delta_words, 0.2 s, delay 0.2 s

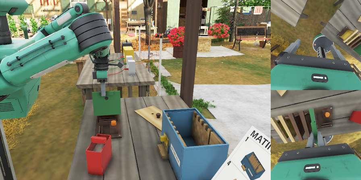R -161 381 979, 0 100 0, 13 0 -99, 12. L -338 195 1426, 0 100 0, 54 0 -84, 110. Base. Camera 576, 0 35 94, 100 1 0

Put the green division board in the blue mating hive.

R right 9 up 93 near 7 tipaway 0 close 12 L right 0 tipaway 0 B500500500
